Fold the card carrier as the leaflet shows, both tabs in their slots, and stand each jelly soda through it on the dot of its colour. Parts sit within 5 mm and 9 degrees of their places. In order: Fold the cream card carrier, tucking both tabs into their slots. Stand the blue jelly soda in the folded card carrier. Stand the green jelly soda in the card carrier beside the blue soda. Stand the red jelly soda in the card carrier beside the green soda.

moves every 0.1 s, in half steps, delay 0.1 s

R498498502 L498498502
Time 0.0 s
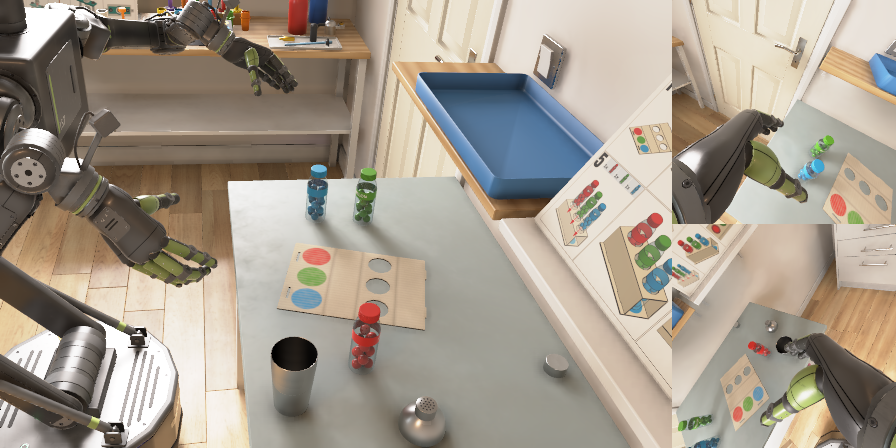C535 R461633429554550568555541427096t515488623i521606624m504606625r487607622l472604602e373656401 L478642582555565448440487421096t515512623i521394624m504394625r487393622l472396602e401640647

Lm500502500
Li498500500m500519499r500511501l500502501
Li496500500m500544485r500542494l502524507
Li495500500m502555462r502564467l506554496
Lm502541456r503551448l507561468
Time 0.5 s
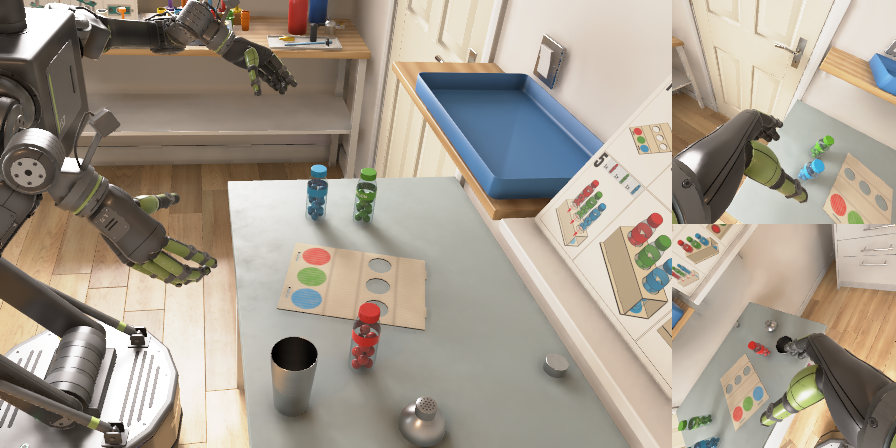C535 R461633429554550568555541427096t515488623i521606624m504606625r487607622l472604602e373656401 L477642582555565448440487421086t515512623i518395624m504427618r487422620l473410608e401640647

Li498500500r502524456l505539455
Lr501504479l501511465
Lm500501493l500499483
Lr500500498
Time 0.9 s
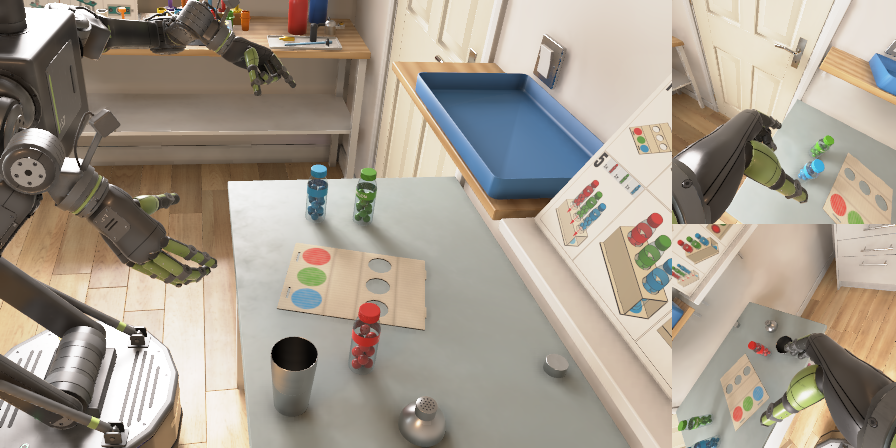C535 R461633429554550568555541427096t515488623i521606624m504606625r487607622l472604602e373656401 L477642582555565448440487421072t515512623i516395624m506457579r490461571l478461564e401640647

Rt507504501i500503499m500501500 Lr500499496l501500497
Rt537527501i501509496m500509499r500504499 Lr500499496
Rt558557487i503525486m500522495r499513495l497504497 Lr500500498
Rt551582467i505530479m500539482r497528485l494509493 Lr500500499
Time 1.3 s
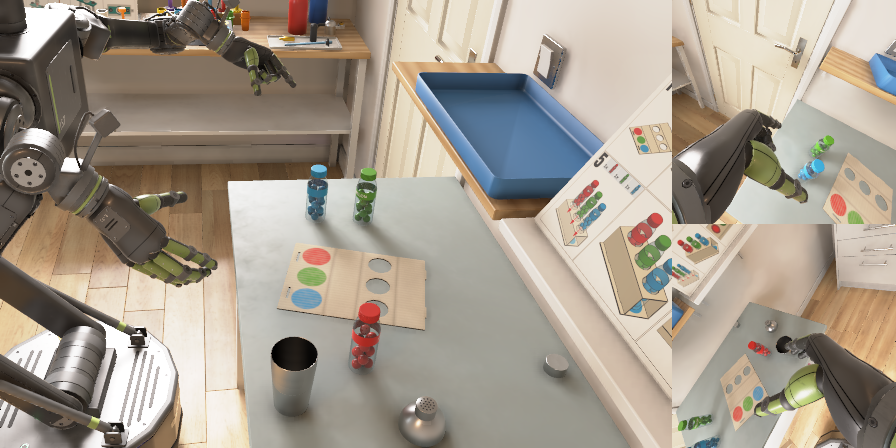C535 R461633429554550568555541427095t538501625i522610622m504612625r487609621l472604602e373656401 L477642582555565448440487421072t515512623i516395624m506457575r490460567l479461560e401640648

Rt511588453i505530475m500535479r496531480l490516486
Rt486562464i503516485m501522484r496522484l491516485
Ri501508491m501509491r498511489l493513487
Rt487510495r499504495l497505494
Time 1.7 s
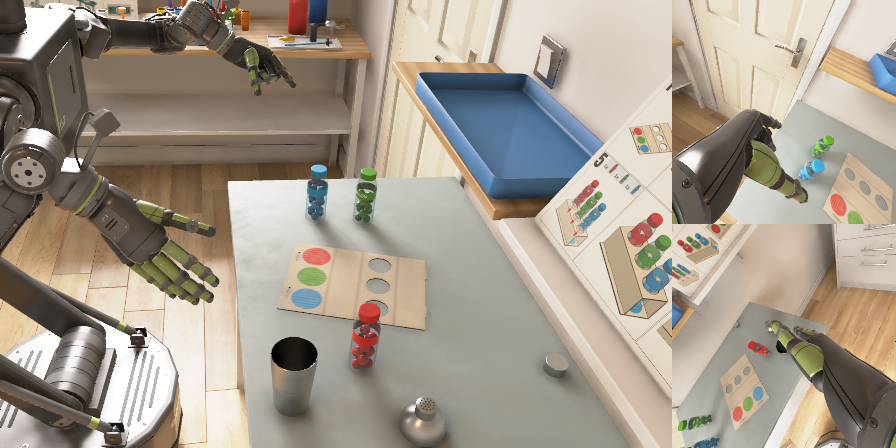C535 R461633429554550568554541427035t567596578i526641600m504651604r483642601l462619591e373656401 L477642582555565448440487421072t515512623i516395624m506457575r490460567l479461560e401640648

Rt495503498i501504495m500502498r500499501
Rt525486494r502488511l503493507
Rt531481494r503488511l505497504
Rt530480493i500503496r502487510l502497504
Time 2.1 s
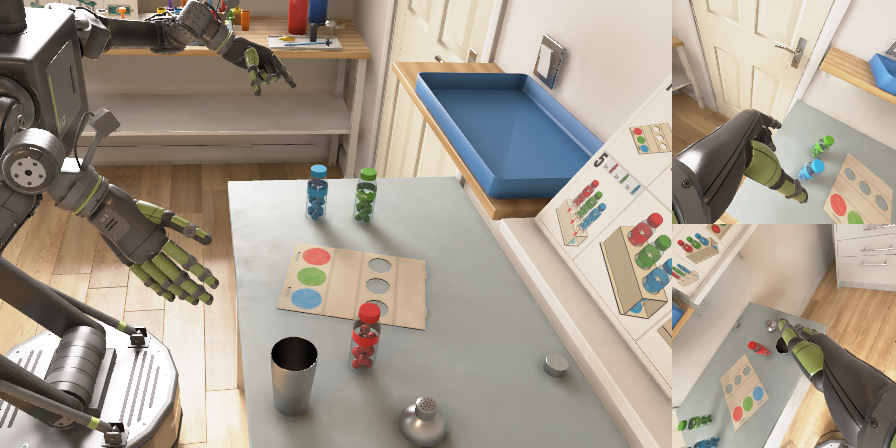C535 R461633429554550568555541427039t571596574i527644597m505654601r484637605l462619590e373656401 L477642582555565448440487421072t515512623i516395624m506457575r490460567l479461560e401640648

Rt526476491r500486509l498489508
Rt524474489r497486508l493488509
Rt521472488r495485507l494488508
Rt516471487r496485506l495487507
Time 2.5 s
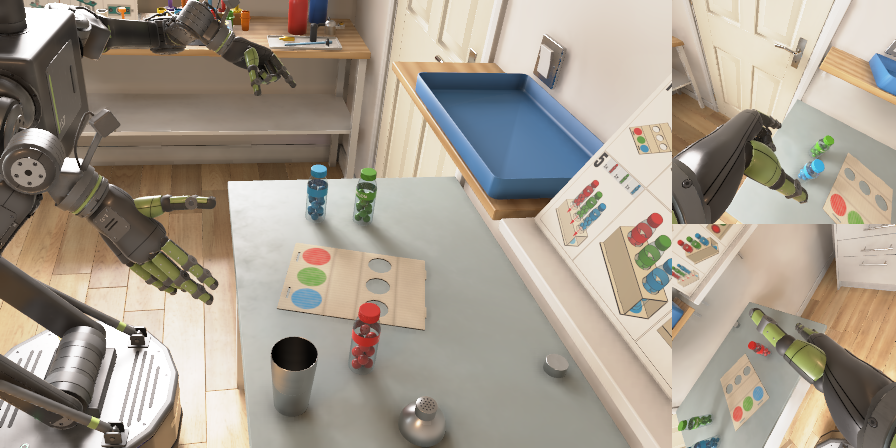C535 R461633429554550568555541427069t606566563i527645596m505654602r483620617l459608599e373656401 L477642582555565448440487421072t515512623i516395624m506457575r490460567l479461560e401640648

Rt512472488r499485505l496486506
Rt509472487r501485504l497486505
Rt506471487r502485503l500487504
Rt503472486r502485502l503487503
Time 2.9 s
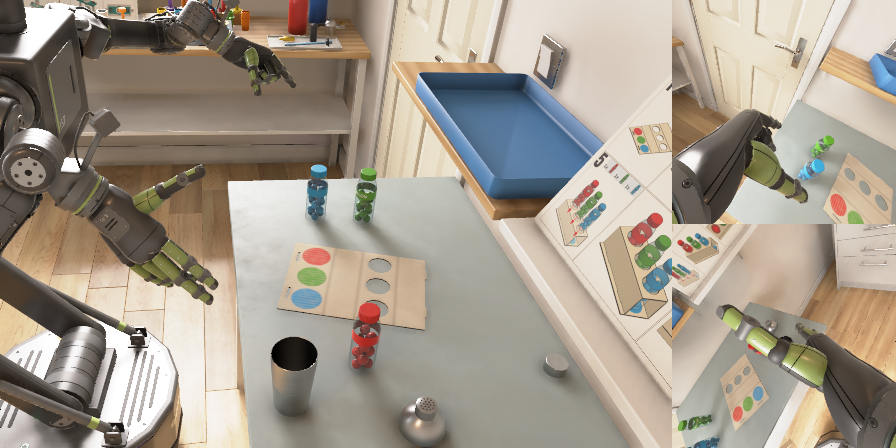C535 R461633429554550568555541427096t621532547i527645595m505654602r481601623l454591606e373656401 L477642582555565448440487421072t515512623i516395624m506457575r490460567l479461560e401640648

Rt500476488r502485501l504488503
Rr502485500l504488502
Rr502485499l504488501
Rt500498499r502485498l504488500
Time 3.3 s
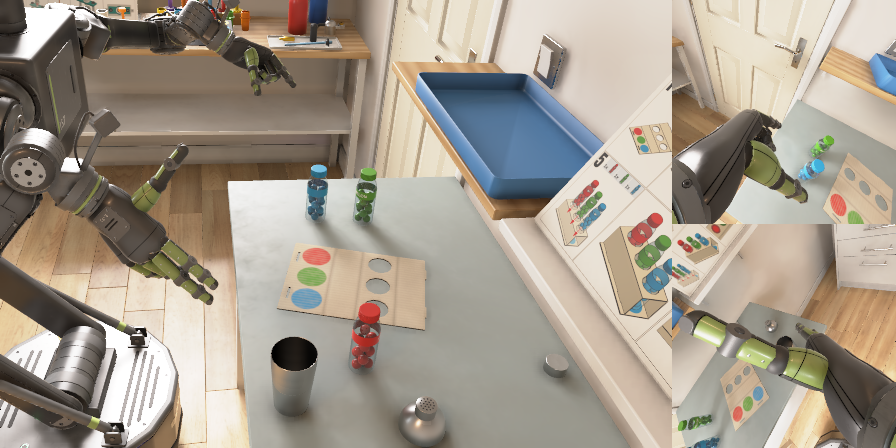C535 R461633429554550568555541427096t622505534i527645595m505654602r484581624l459576610e373656401 L477642582555565448440487421072t515512623i516395624m506457575r490460567l479461560e401640648

R498496502r502485497l505488499
Rr502486496l505488498
Rr502486495l504488498
Rr502487495l504488497
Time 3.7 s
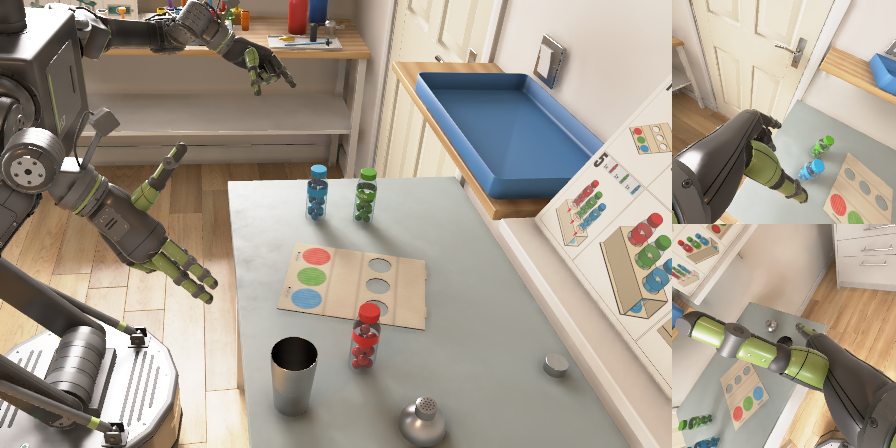C535 R460632429554550568554541427096t623504534i527645595m505654602r487563620l465560608e373656401 L477642582555565448440487421072t515512623i516395624m506457575r490460567l479461560e401640648

Rr502487494l504489496
R498496502r502488493l504489495 L500498500
R498486502r501488492l504490495e500488500 L500488500e500488500
R500470502r501489492l504490494e500472500 L498470502e500472500
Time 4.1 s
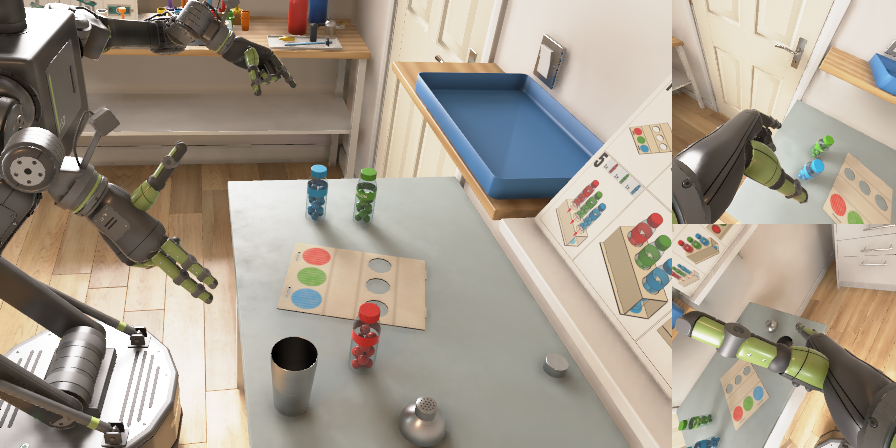C535 R460632429553550568554541427096t623504534i527645595m505654602r489546612l470546603e373656401 L478642582555565448440487421072t515512623i516395624m506457575r490460567l479461560e401640647

R500456500r502490491l504491493e500458500 L498456502e500460500
R498454500r502491491l504491493e500456500 L498456502e500456500
R498460502r501491490l503492492e498460502 L500462502e498458500
R498474502r501492490l503492492e498474502 L498476502e498474500
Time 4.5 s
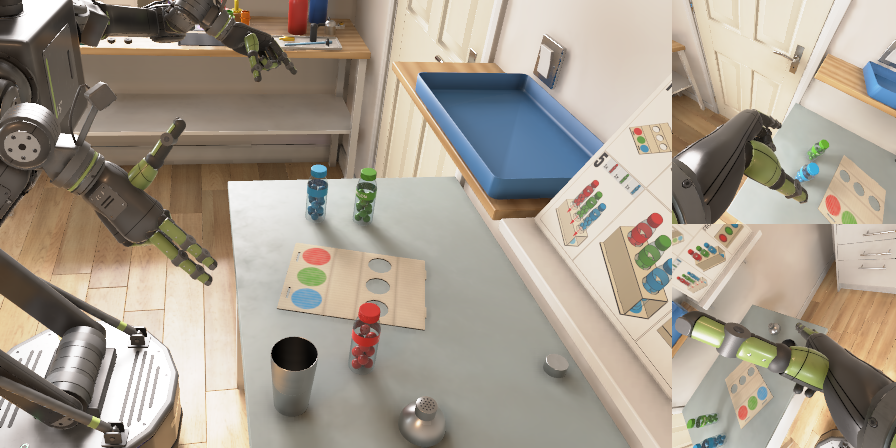C535 R460623429554550568554541427096t623504534i527645595m505654602r491533601l475534595e373648401 L478633582555565448440488421072t515512623i516395624m506457575r490460567l479461560e402633647

Rr501493489l502494492 Le498490500
Rr501493489l502496494 L498498500
Rr500496491l501498495
Rr500498493l501499496
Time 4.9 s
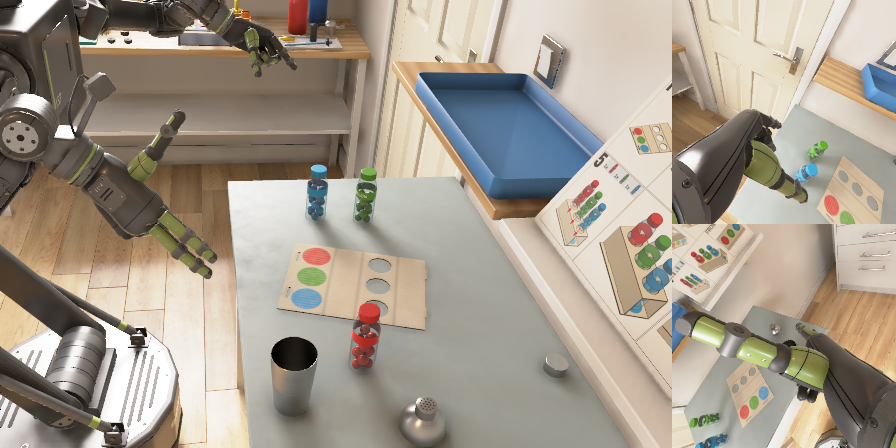C535 R460621429553550568554541427096t623504533i527645595m505654602r492524587l478526585e373645401 L478631582555565448440487421072t515512623i516395624m506457575r490460567l479461560e401629647

Rr500500495l499499496
Rr500501495l498499496 B503499498
Rr500501496l497499496 B511494490
Rr500501496l498500496 B523486479
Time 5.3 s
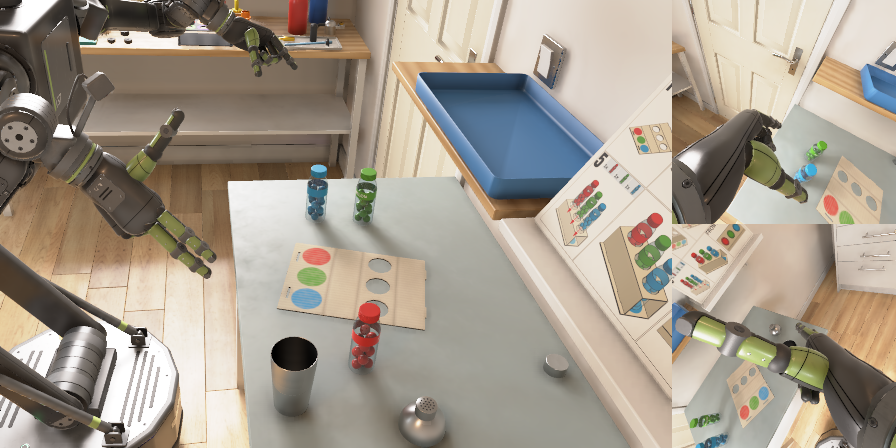C535 R460621428554550568554541427096t623504533i527645595m505654602r492524580l477525580e373645401 L478631582555565447439488421072t515512623i516395624m506457575r490460567l479461560e402629647

Rr500501496l498500496 B536479469
Rr500501496l498500496 B545474461
Rr500501496l498501496 B550471457
Rr500502496l498501497 B551470456
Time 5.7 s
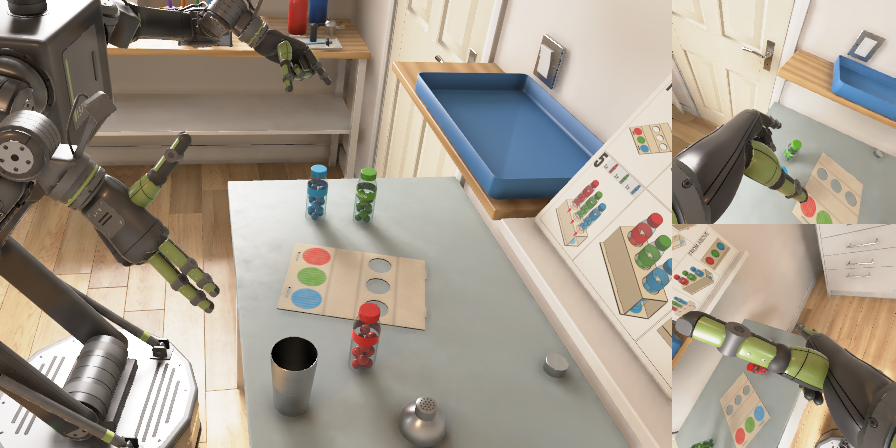C535 R468621410560550562546541421096t623504533i527645595m505654602r492525575l477525574e377645393 L501631561549565442432487428072t515512623i516395624m506457575r490460567l479461560e427629636

Rr500502496l498501497 B547472458
Rr500502496l498501497 B540476464
Rr500502496l498501497 B530482473
Rr499502496l498501497 B519489483
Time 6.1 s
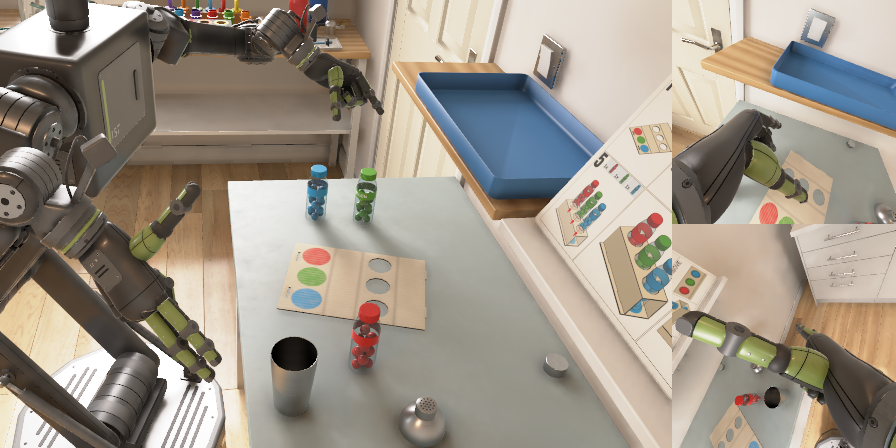C535 R474622387567550555537541417096t623504533i527645595m505654602r492528570l476526569e381645381 L525631532542565437424487436072t515512623i516395624m506457575r490460567l479461560e461629615

Rr499502496l499502497
Rr500502497l499502497
R496494508r500503497l499502497
Rr500503497l499502497
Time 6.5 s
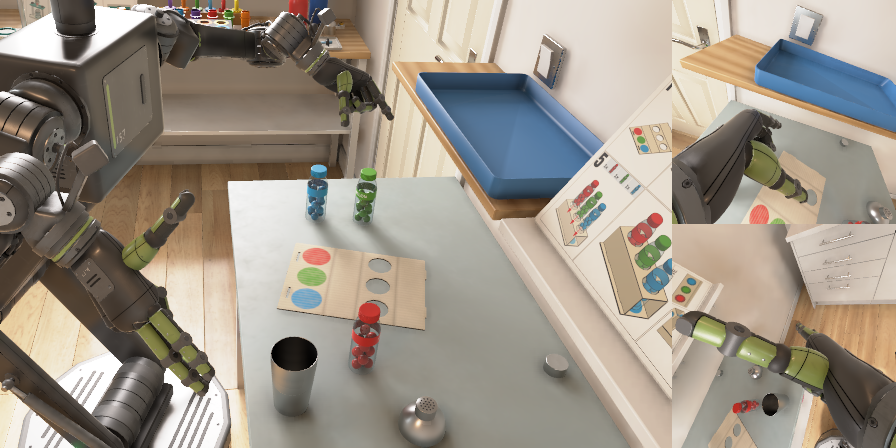C535 R473621384568550553535541416096t623504533i527645595m505654602r491530565l475528564e382645378 L527631529541565436423488438072t515512623i516395624m506457575r490460567l479461560e468629611

Rr500503497l499502497
Rr500503497l499502497
Rr499503497l499502497
Rr499503497l499502497
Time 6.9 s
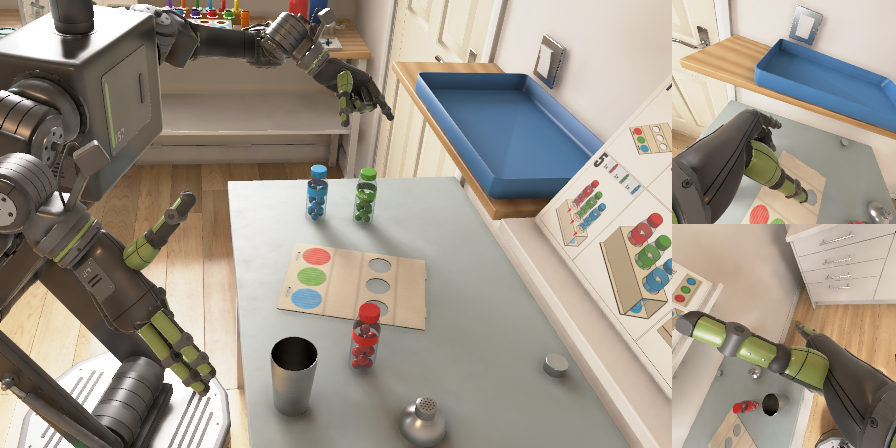C535 R474621384568550553535541416096t623504533i527645595m505654602r491535561l474531560e382645378 L527631528541565436423487438072t515512623i516395624m506457575r490460567l479461560e469629610

Rr499503498l499503497
hold
Rl499503498
R502498506502498499500l500503498
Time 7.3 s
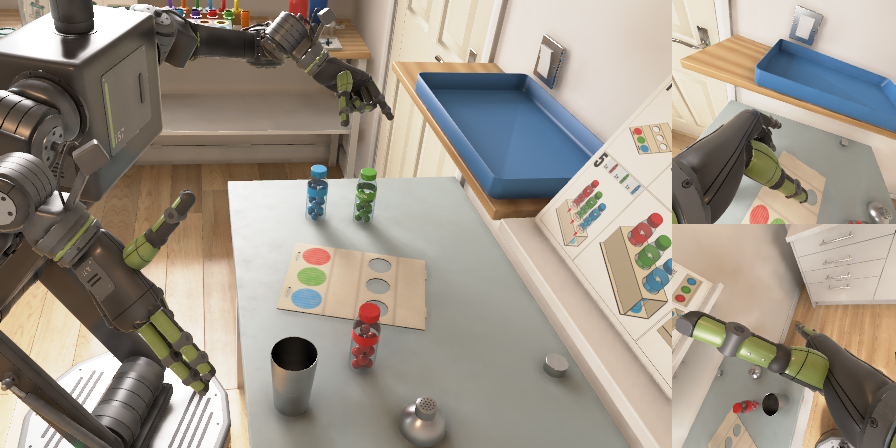C535 R474621384568550553535541416096t623504533i527645595m505654602r490538559l473534556e382645378 L527631528541565436423487438072t515512623i516395624m506457575r490460567l479461560e469629610

R507498515507496496500
R513496527512492492500e499506503
R518494543519488488500e497508505
R522490554527484485500e497510505
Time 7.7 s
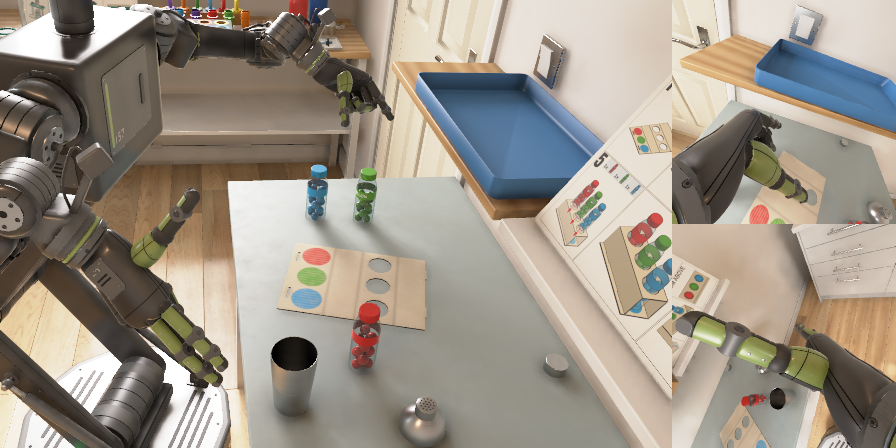C535 R476621388568544559541545421096t623504533i527645595m505654602r490538559l472536554e382646378 L527631528541565436423487438072t515512623i516395624m506457575r490460567l479461560e469629610

R524486562534482483500e498512507
R522480569542480480500e499516509
R519472574551480477500e497518511
R517462572562480476500e498520513
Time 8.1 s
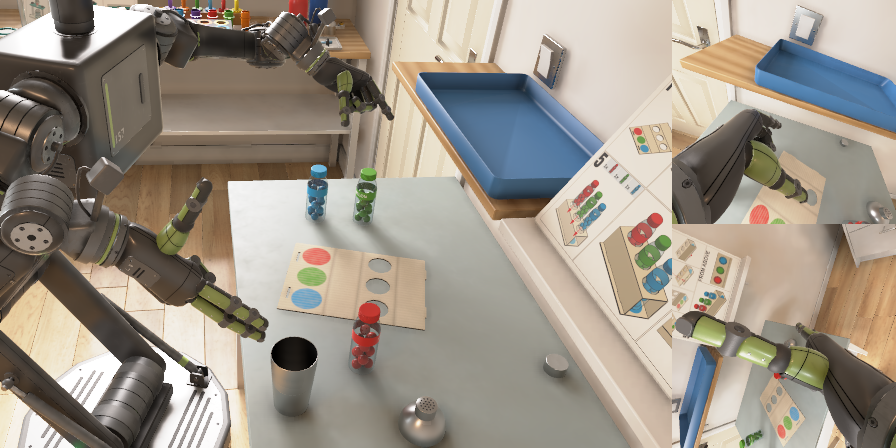C535 R481616403562515577558558442096t623504533i527645595m505654602r490538559l472536554e382648380 L527631528541565436423487438072t515512623i516395624m506457575r490460567l479461560e469629610

R513452567570482477500e499522515
R510446556577484479500e499524517
R508442537587486483500e497524518
R507442515594488486500e497524518
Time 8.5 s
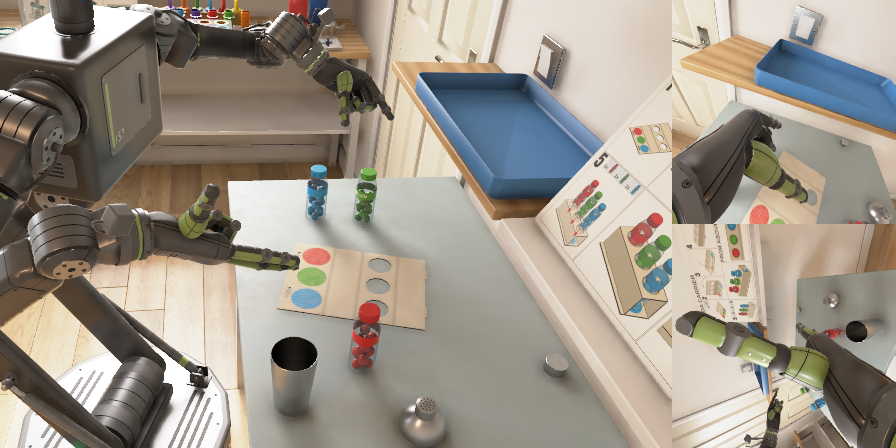C535 R483604416550462578573567486096t623504533i527645595m505654602r490538559l472536554e381652382 L527631528541565436423487438072t515512623i516395624m506457575r490460567l479461560e469629610

R510448493600492491500e496526520
R514464470602498497500e497526522
R519484450604500504500e497526522
R525508435606502510500e497526522
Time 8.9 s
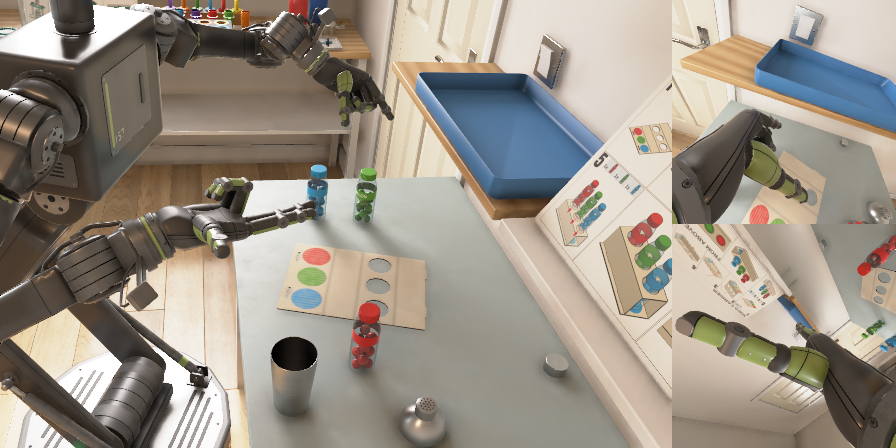C535 R486593411544416532575554537096t623504533i527645595m505654602r490538559l472536554e381657386 L527631528541565436423487438072t515512623i516395624m506457575r490460567l479461560e469629610

R529536428606506516500e497524522
R532564429602508522500
R532590437597508528500
R530608450592508531500e495516518
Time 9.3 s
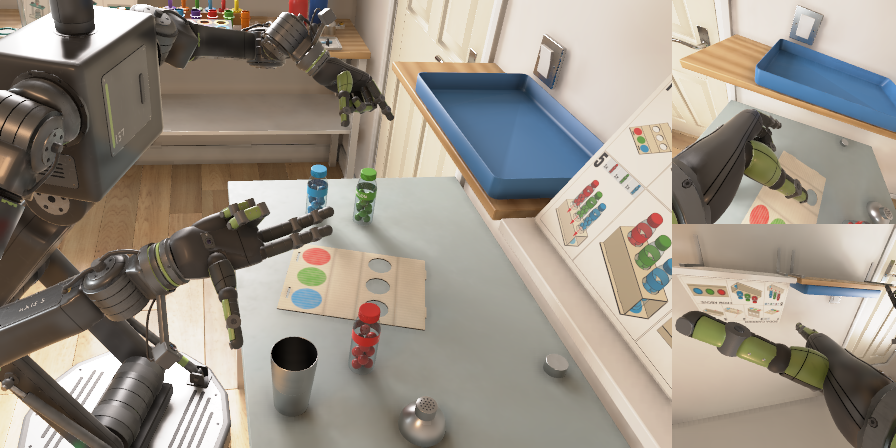C535 R494603393555425464572522566096t623504533i527645595m505654602r490538559l472536554e380663391 L527631529541565436423487438072t515512623i516395624m506457575r490460567l479461560e469629610

R524622465584510534500e496516520
R516628484577508536500e497514518
R508628499569508537500e496512514
R502620512560506535500e498510513
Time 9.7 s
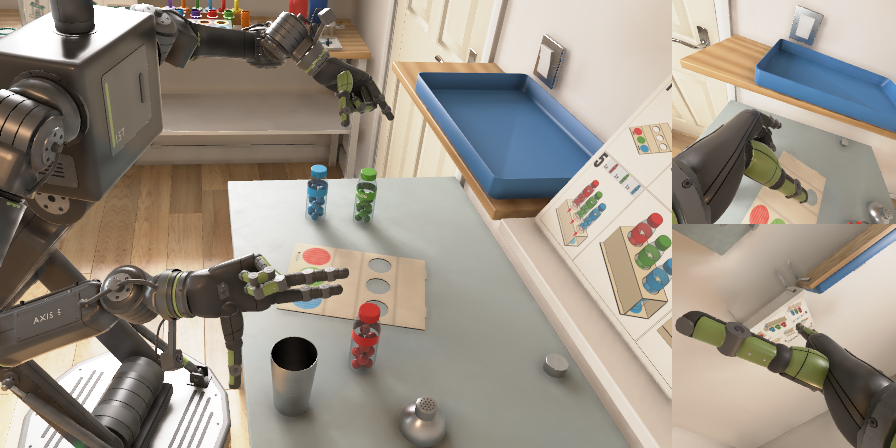C535 R499633385565476428574499567096t623504533i527645595m505654602r490538559l472536554e379667396 L527631529541565436423487438072t515512623i516395624m506457575r490460567l479461560e469629610

R496608520553506533500e499508511
R491592524543504530500e499508509
R488572523533504525500e498506507
R490554520525502519500
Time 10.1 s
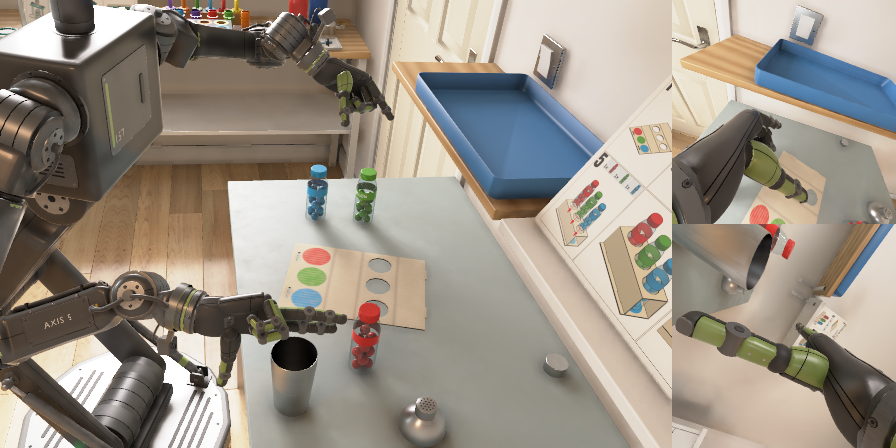C535 R499655388564515424577493563096t623504533i527645595m505654602r490538559l472536554e379669399 L527631529541565436423487438072t515512623i516395624m506457575r490460567l479461560e469629610

R492534515516500512500
R496516508508500506500
R498504501
hold
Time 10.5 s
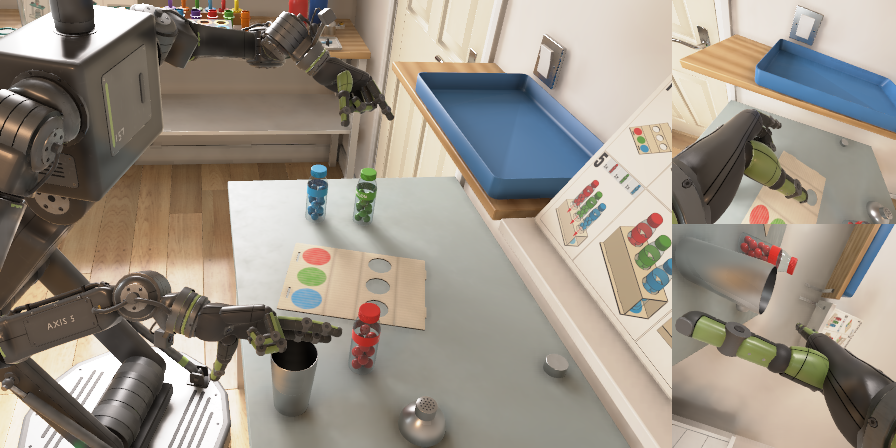C535 R497664392560531427578492562096t623504533i527645595m505654602r490538559l472536554e378669399 L527631529541565436423487438072t515512623i516395624m506457575r490460567l479461560e469629610

hold
R498496501
hold
hold
R497496499
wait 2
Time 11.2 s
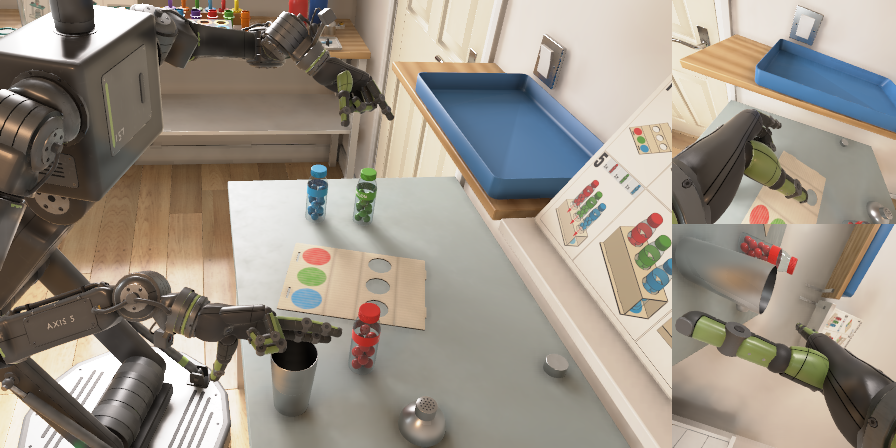C535 R497664392561531427578492562096t623504533i527645595m505654602r490538559l472536554e378669399 L527631529541565436423487438072t515512623i516395624m506457575r490460567l479461560e469629610

hold
R499504511502498506500 Lt500490501i500510501
R498510526506494511500 Lt500488501i500511501
R498516545510490518500 Lt500487501i500513500
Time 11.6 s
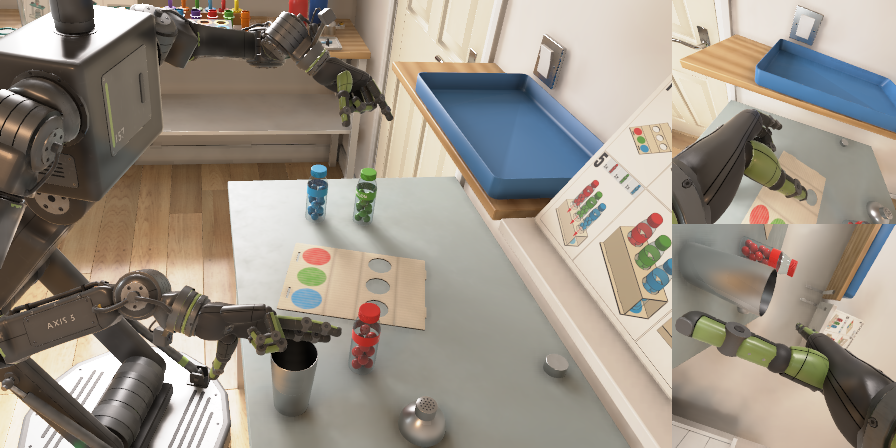C535 R497665393560534428578494562096t623504533i527645595m505654602r490538559l472536554e379669399 L527631529541565436423487438063t515507624i516401625m506457575r490460567l479461560e469629610

R499524563515486527500 Lt500490497i499513490
R498532578519482534500 Lt500489491i500514484
R497540589521478539500 Lt501487483i501511484
R497542594522476541500e563494482 Li502510491
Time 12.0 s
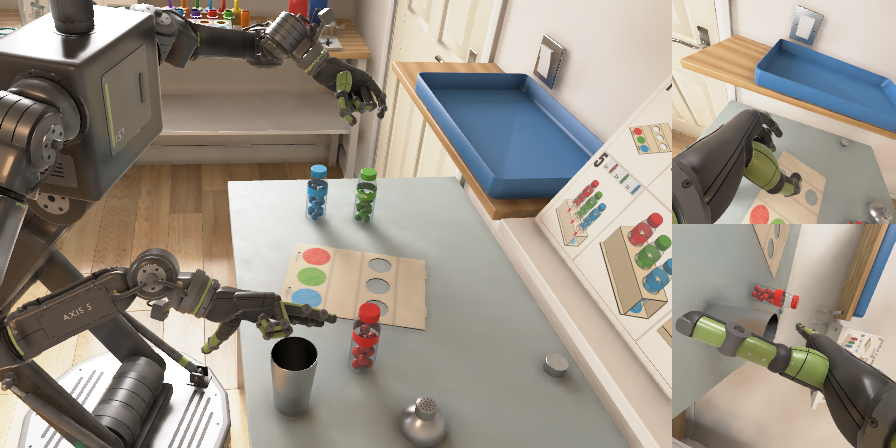C535 R497672408559554440571502571096t623504533i527645595m505654602r490538559l472536554e385666393 L527631529541565436423487438038t515491619i515420613m506457575r490460567l479461560e469629610

R494542592524476541500e568504497 Lt501489490i501509497
R494546592524476543500e568510508 Lt500491497i500505500
R493548590524478541500e566514516 Lt500497499i500503500
R492550587523478539500e560518525 Lt500498500
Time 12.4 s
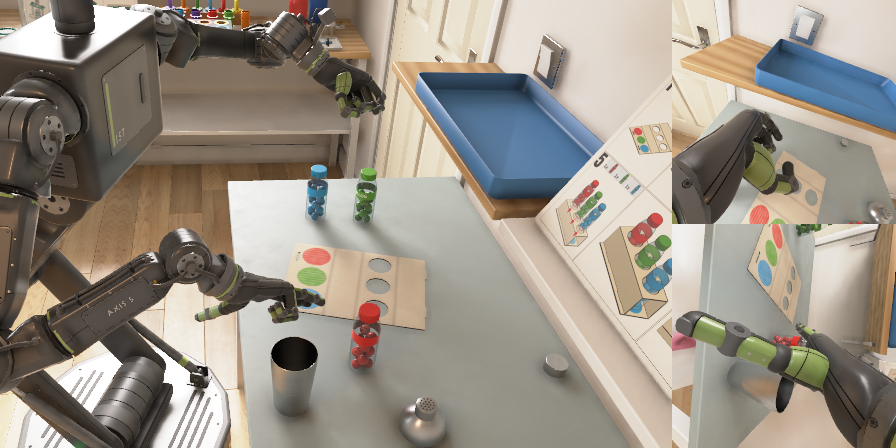C535 R495684429546579461555509583096t623504533i527645595m505654602r490538559l472536554e399666392 L527631529541565436423487438021t517479607i517429608m506457575r490460567l479461560e469629610

R492554585522478537500 Lt500499500
R494552578519482532500 Lt500498500
R497550568514488523500 Lt500500499i500502499m500500499r500500499l500500499
R499542555509492514500 Lt500498499i501505499m500500497r500500497l500500498
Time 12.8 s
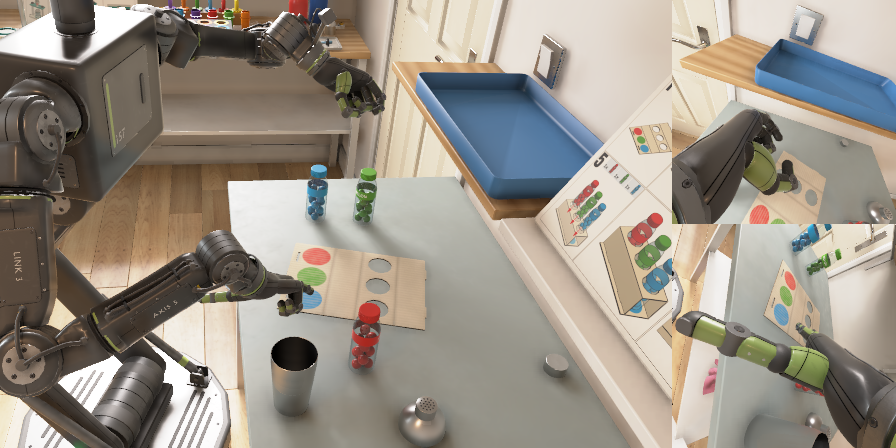C535 R494696447528593478540509591096t623504533i527645595m505654602r490538559l472536554e411670398 L527631529541565436423487438019t517477607i517430608m506457575r490460567l479461560e469629610

R499534542 Lt500499500i500500501m501500500r500500499l500500499
R501522529 Li500499501m500500501r500500501l500500501
R499514517500500500500 L497498499l500500501
L499504496502506499500i500499500
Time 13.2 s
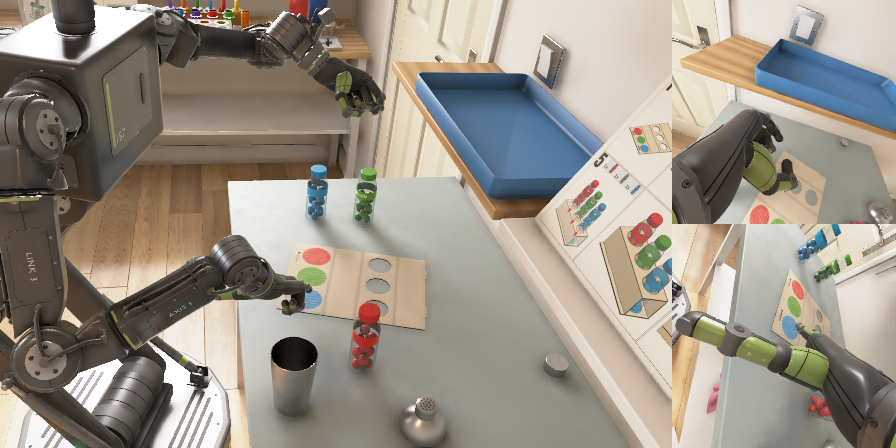C535 R494703456525595482537508593096t623504533i527645595m505654602r490538559l472536554e414674404 L527631529541565436423487438017t517476606i517431608m506457574r490460566l479461559e469629610

R498500501 L501510491505512496500
L504520486508520493500
L507528481511528490500
L507538477515538489500
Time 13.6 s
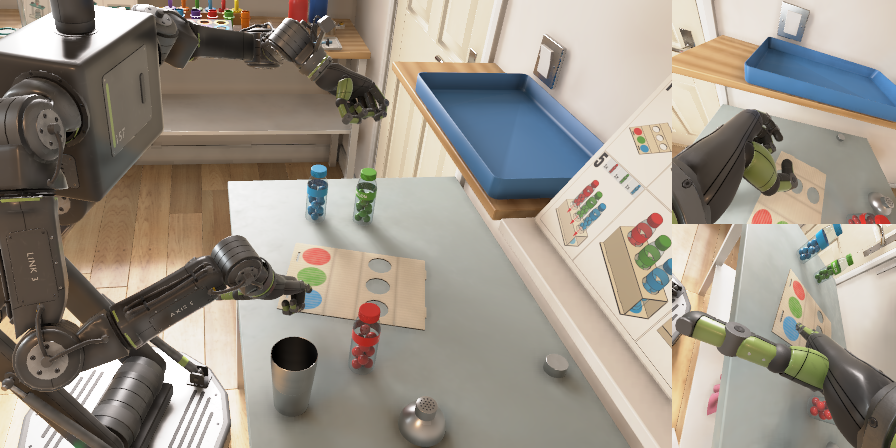C535 R494704456524595482537508593096t623504533i527645595m505654602r490538559l473536554e414674405 L528635526535567434416493447018t517476607i517430608m506457574r490460566l479461560e467630611

L508542472517542488500
L509546468517544486500
L509544470517542486500
L505528482510526491500
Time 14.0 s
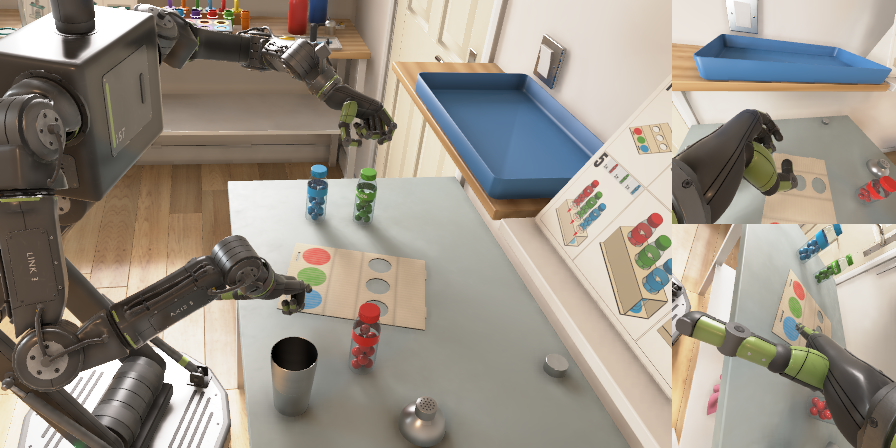C535 R494703457525595482537508593096t623504533i527645595m505654602r490538559l472536554e414674405 L530645520521572434403506476018t517476607i517430608m506457574r490460566l479461560e464633613

L498508492503510497500
hold
hold
hold
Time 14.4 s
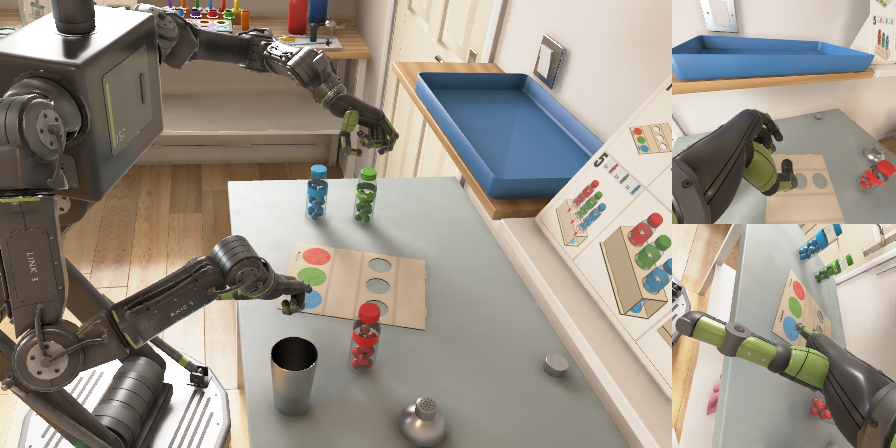C535 R494703456525595482537508593096t623504533i527645595m505654602r490538559l472536554e414674405 L530647519517574435402509484018t517476607i517430608m506457574r490460566l479461560e464633613

L500498500
R499500498
hold
hold
hold
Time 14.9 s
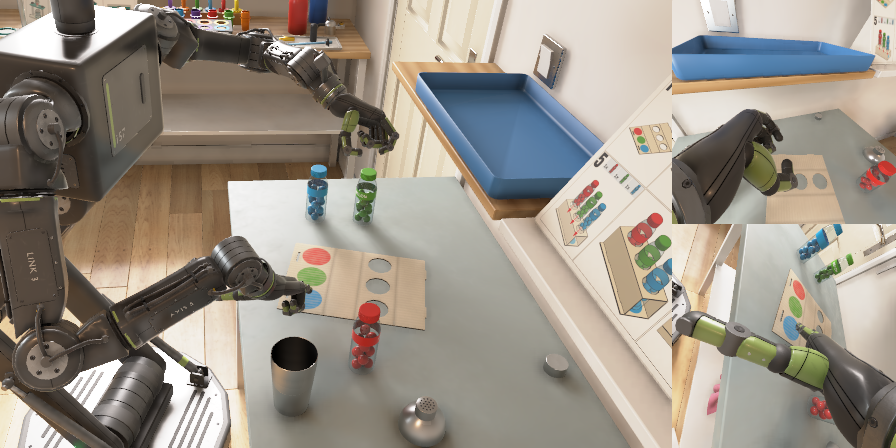C535 R494704456524595481537509593096t623504533i527645595m505654602r490538559l472536554e414674405 L530647519517574435402509484018t517476607i517430608m506457574r490460566l479461560e464633613

L501520485506518494500
L505542471515538489500
L507552464519544488500e515500487
L509550463518544486500
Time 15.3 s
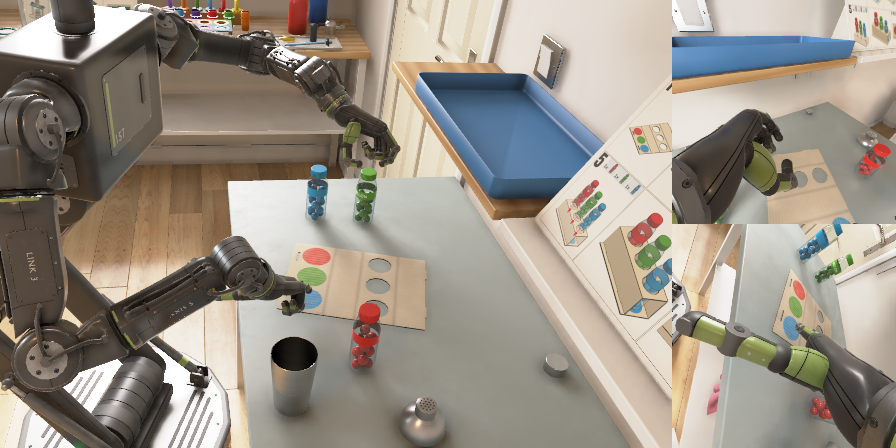C535 R494704456525595481537509593096t623504533i527645595m505654602r490538559l472536554e414674405 L531654515510578438401515503018t517476607i517430608m506457574r490460566l479461560e465634612

L507550464517546486500
L505550465517546486500
L505548465518544486500
L506550467518544486500
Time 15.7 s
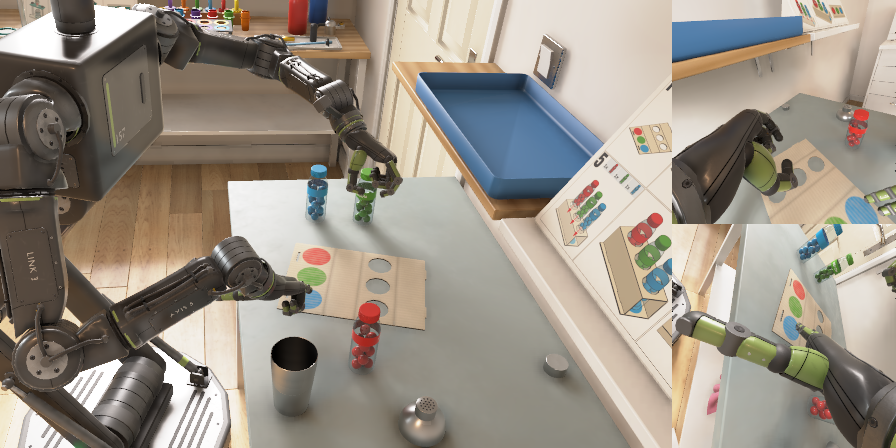C535 R494704456525595481537509593096t623504533i527645595m505654602r490538559l472536554e414674405 L532666507498585447410521538018t517476607i517430608m506457574r490460566l479461560e469634607

L506548467518546486500
L506544467518546486500
L506542467518546486500
L505542469518546486500
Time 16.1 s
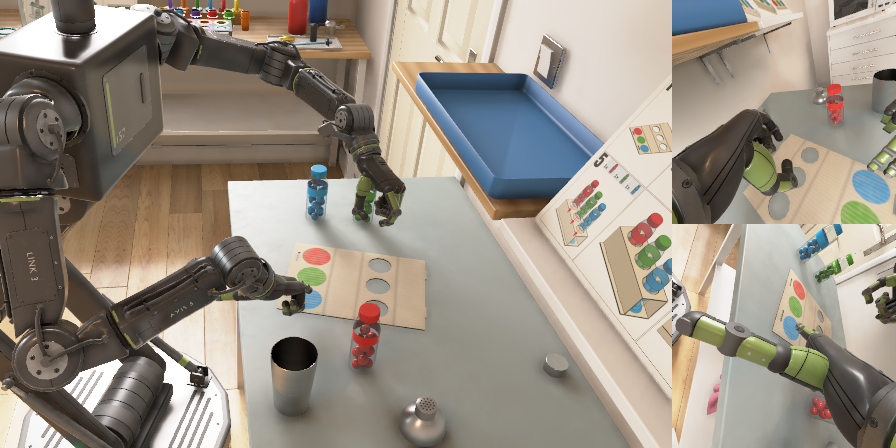C535 R494704456525595481537509593096t623504533i527645595m505654602r490538559l472536554e414674405 L534677501491592461430522568018t517476607i517430608m506457574r490460566l479461560e477634599

L505540469518546484500
L505536471518544484500
L506536473518544486500
L506532473517546486500
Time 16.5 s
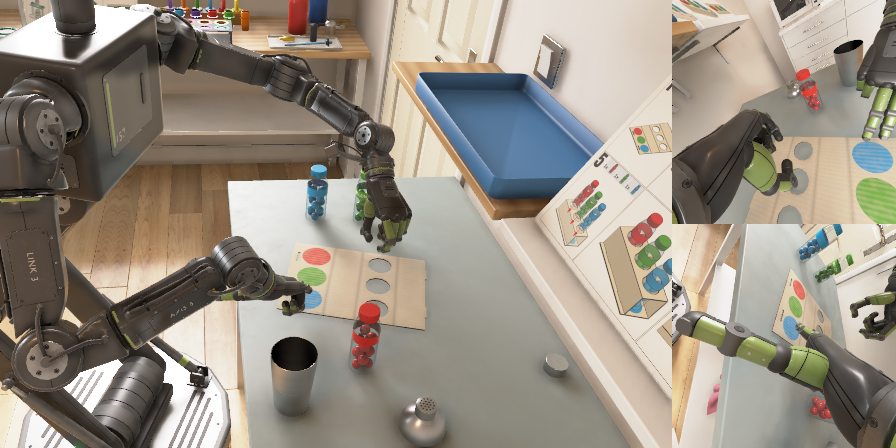C535 R494704456525595482537508593096t623504533i527645595m505654602r490538559l472536554e414674405 L536686495491597477460517590018t517476607i517430608m506457574r490460566l479461560e483637586

L507530475517546486500
L505528477518544486500
L504530480517540486500
L505534484513534489500
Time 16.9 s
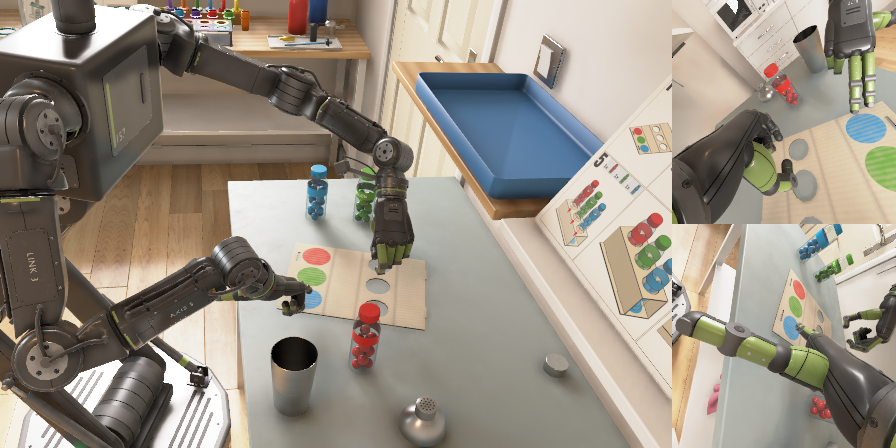C535 R494704456525595482537508593096t623504533i527645595m505654602r490538559l472536554e414674405 L538693490495600493493507600018t517476607i517430608m506457574r490460566l479461560e487638571

L503534491510526491500
L500532494506516494500
L499526498505508496500
L498518501
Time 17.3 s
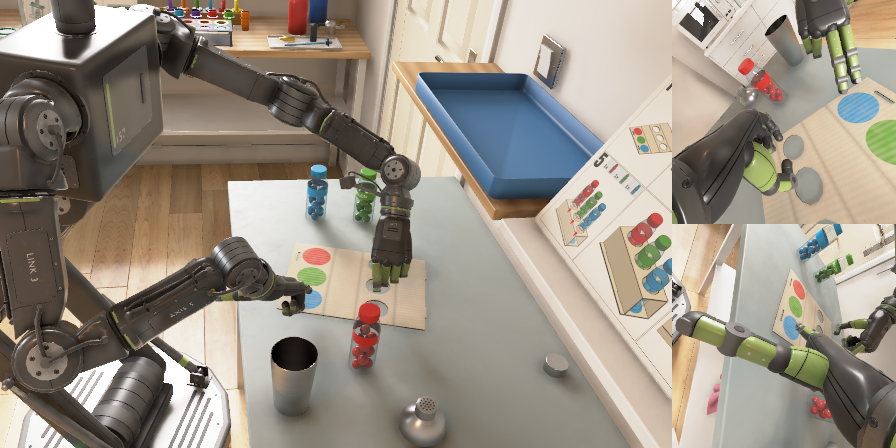C535 R494704456525595482537508593096t623504533i527645595m505654602r490538559l472536554e414674405 L539701488499600500510500599018t517476607i517430608m506457574r490460566l479461560e489639560

L498508501
hold
hold
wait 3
R499498503 L497496503
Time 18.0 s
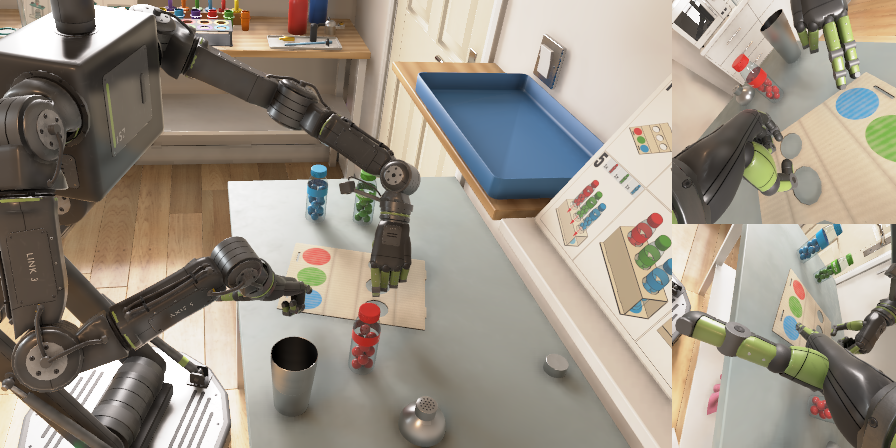C535 R494704456525595482537508593096t623504533i527645595m505654602r490538559l472536554e414674405 L539703488500600501511499599018t517476607i517430608m506457574r490460566l479461560e488640558

hold
hold
hold
R502504506
R506512511
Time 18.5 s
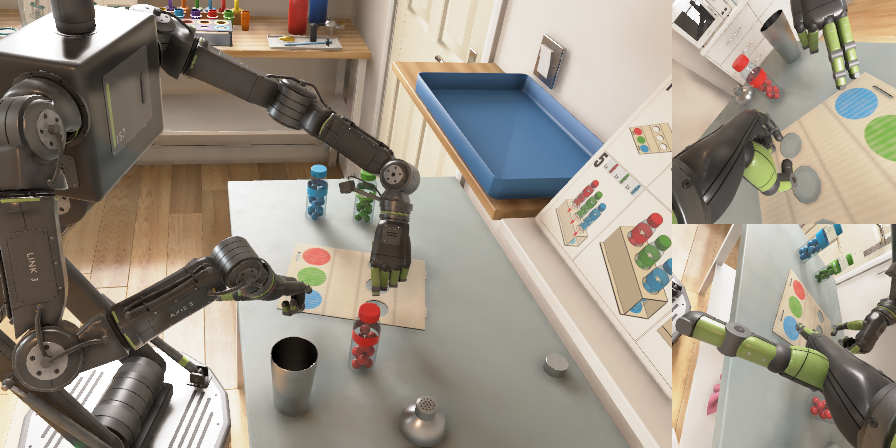C535 R494704456525595482537508593096t623504533i527645595m505654602r490538559l472536554e414674405 L539703488500600501511499599018t517476607i517430608m506457574r490460566l479461560e488640558

R507520515
R507528517500502500500
R506532511
R501530504
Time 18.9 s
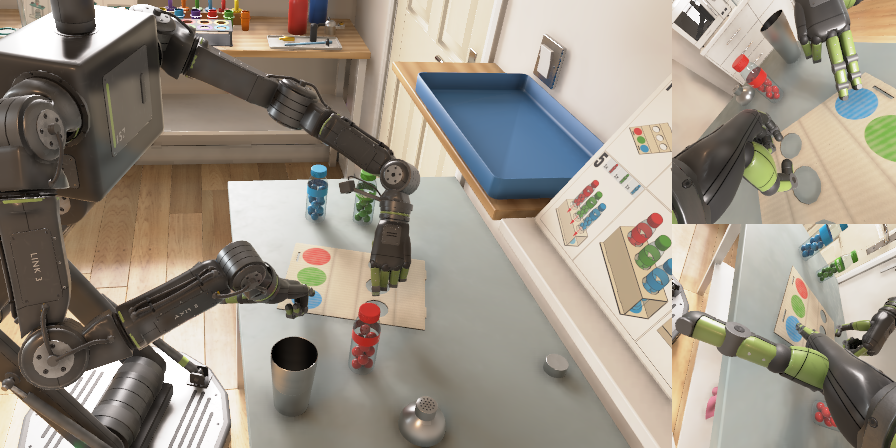C535 R496708459524595481537508592096t623504533i527645595m505654602r490538559l472536554e415676408 L539703488500600501511500599018t517476607i517430608m506457574r490460566l479461560e488640558

R499530498
R498530494i500502498m500499501
R494536489i502503496m501497504
R494538489i504502497m502493509e492506507
